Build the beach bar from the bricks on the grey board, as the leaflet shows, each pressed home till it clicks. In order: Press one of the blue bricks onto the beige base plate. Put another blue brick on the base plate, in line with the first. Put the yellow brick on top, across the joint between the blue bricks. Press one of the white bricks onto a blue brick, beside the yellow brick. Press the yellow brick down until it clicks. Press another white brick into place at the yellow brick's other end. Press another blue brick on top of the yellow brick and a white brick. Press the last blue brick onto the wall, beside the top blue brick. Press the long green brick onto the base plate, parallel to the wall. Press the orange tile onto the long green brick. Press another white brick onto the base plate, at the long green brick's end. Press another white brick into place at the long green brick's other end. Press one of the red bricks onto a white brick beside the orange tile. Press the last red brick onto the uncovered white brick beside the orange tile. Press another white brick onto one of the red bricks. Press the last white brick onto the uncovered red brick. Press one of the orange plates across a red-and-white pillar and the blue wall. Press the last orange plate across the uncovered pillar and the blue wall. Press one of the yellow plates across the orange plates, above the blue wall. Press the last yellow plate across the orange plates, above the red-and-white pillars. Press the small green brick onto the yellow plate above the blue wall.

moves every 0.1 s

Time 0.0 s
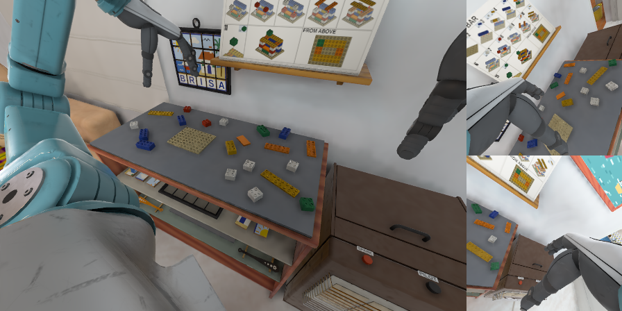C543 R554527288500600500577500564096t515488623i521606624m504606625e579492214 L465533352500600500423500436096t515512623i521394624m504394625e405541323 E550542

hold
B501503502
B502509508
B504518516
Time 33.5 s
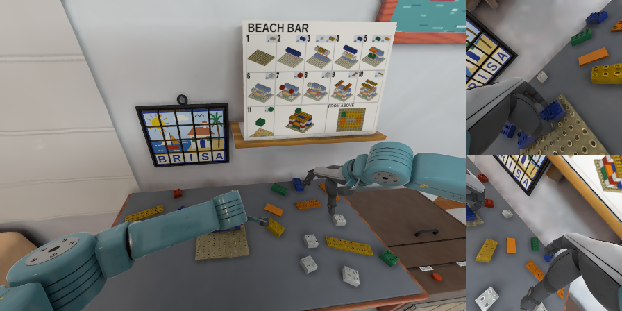C535 R566601339500600500472500596096t515488623i521606624m504606625e629547269 L500627334500600500509500400020t513477624i516429625m507455563e436576277 E484534

L519486500500514500500t501510500i499491500m500502507e504490504
L529490500500521500500t501506500m500501507e509492503
L537496500500527500500m500500506e514493503
L543500500500532500500e519494503
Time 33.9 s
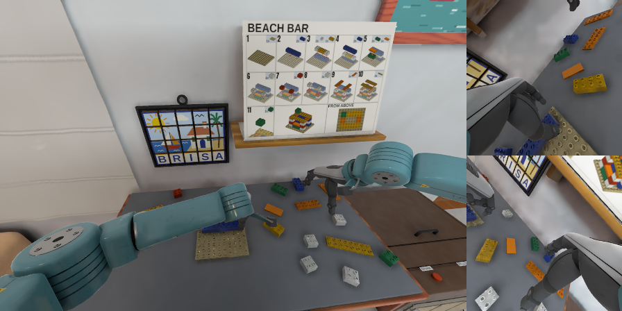C535 R566601339500600500472500596096t515488623i521606624m504606625e629547269 L511623335500600500481500402033t514487624i515420625m507457572e440572279 E484534

L545502501500533500500m500500503
L544503501500533499500
L540504501500530499500
L533505501500525499500
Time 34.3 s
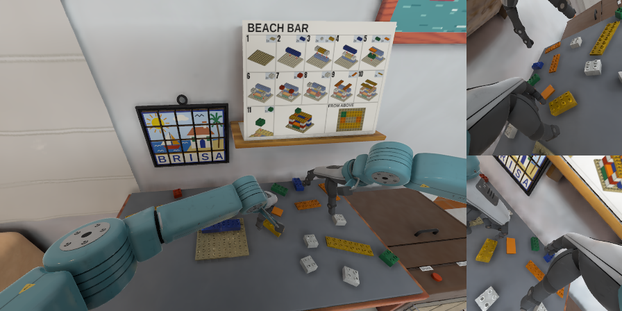C535 R566601339500600500473500596096t515488623i521606624m504606625e629547269 L529624335500600500439500420034t515487624i515420625m507457574e451570279 E484534

L522505500501516500500
L512504500501509500500
L505503500
hold
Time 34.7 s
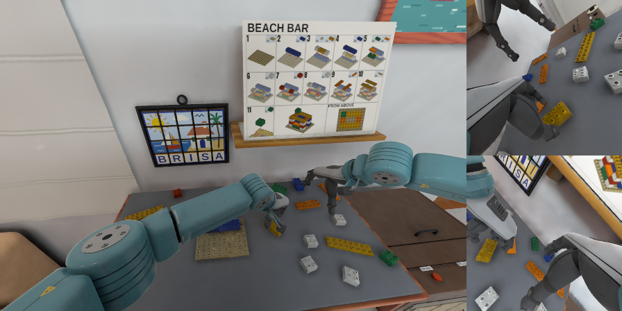C535 R566601339500600500472500596096t515488623i521606624m504606625e629547269 L535625335500600501427500431034t515487624i515420625m507457574e458570278 E484534

hold
hold
L499505500t500495500i500505500
L499509500
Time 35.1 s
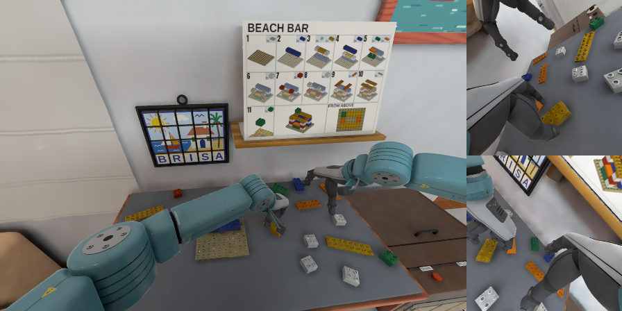C535 R566601339500600500472500596096t515488623i521606624m504606625e629547269 L535626335500600501427500431033t515486624i515421625m507457574e458571278 E484534

L499511500i500505500
L500510500t500496500i500505500
L500508500i500505500
L500506500t500497500i500505500
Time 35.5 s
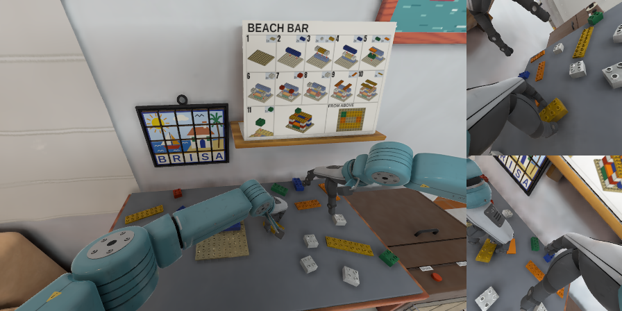C535 R566601339500600500472500596096t515488623i521606624m504606625e629547269 L535630335500600501427500431024t515481624i515427625m507457574e459573277 E484534

Lt500497500i500505500
Lt500497500i500505500
Lt500496500i500505500
Li500505500
Lt500496500i500503500
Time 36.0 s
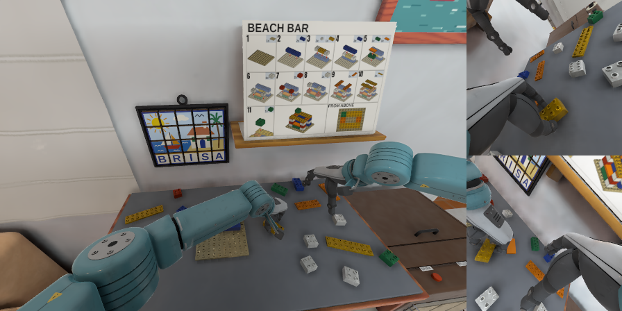C535 R566601339500600500472500596096t515488623i521606624m504606625e629547269 L535631335500600501427500431017t515477624i515433626m507457574e459573277 E484534

Lt501494499i501507498m500500499
L499497500499499500500t501486497i502514496m500500497
L496493500499498500500t502480495i503520493
L487488500500493500500m500500497
L476484500500486500500t502479494i504520493m500500497e471493507
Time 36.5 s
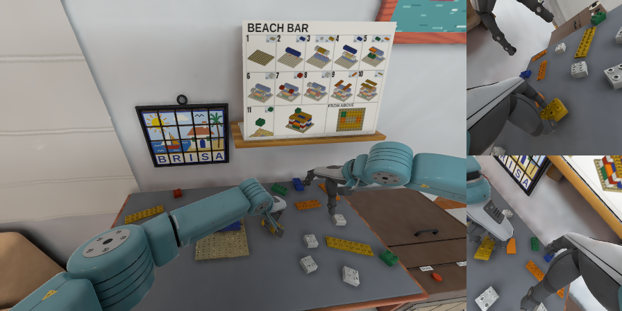C535 R566601339499600500472500596096t515488623i521606624m504606625e629547269 L533628335500600500431500428015t515476624i515435625m507457572e456572277 E484534

L464482500500479500500m500500497
L456483499500474500500i503520493m500500497
L451487499500471500500m500500497
L449492499500470500500
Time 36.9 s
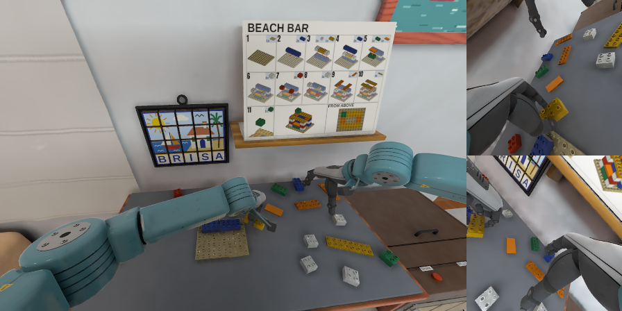C535 R566601339499600500472500596096t515488623i521606624m504606625e629547269 L516621335500600501459501409015t515476624i516435625m507457568e440570279 E484534

L449497500499470500500m500500497e470502496
L451501500499471500500e475502496
L460504500500476500500m500500497
L470506499500482501500
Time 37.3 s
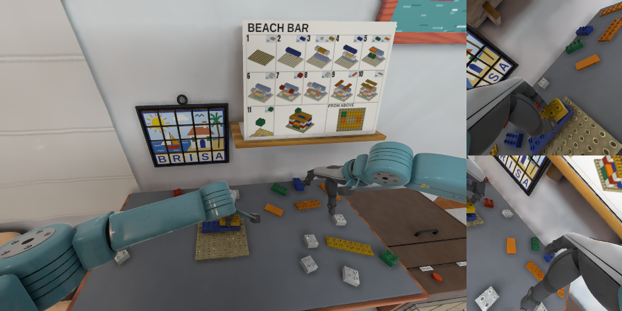C535 R566601339499600500472500596096t515488623i521606624m504606625e629547268 L496621334501600501498501400015t515476624i515435625m507457565e429572277 E484534

L482505499499489501500
L492505500m500499499
L498503500500499500500
hold
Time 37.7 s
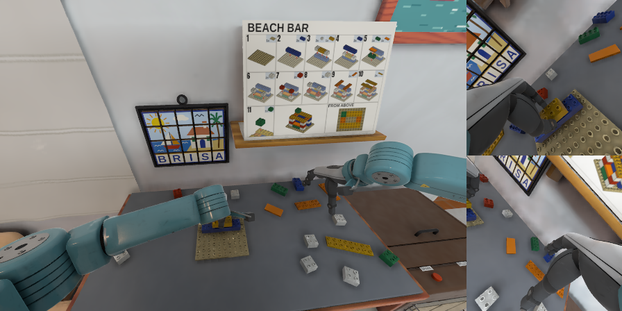C535 R566601339500600500472500596096t515488623i521606624m504606625e629547268 L491623334500600500508500400015t515476624i515435625m507456563e427573276 E484534

hold
L499501500
L498501500
L498501500
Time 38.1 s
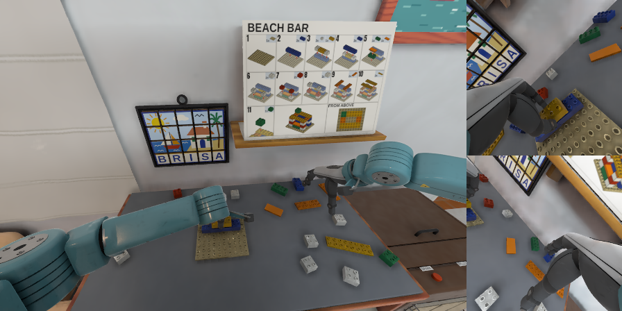C535 R566601339500600500472500596096t515488623i521606624m504606625e629547268 L490623334500600500508500400015t515476624i515435625m507456563e426573276 E484534

hold
L499501500
hold
L500502500
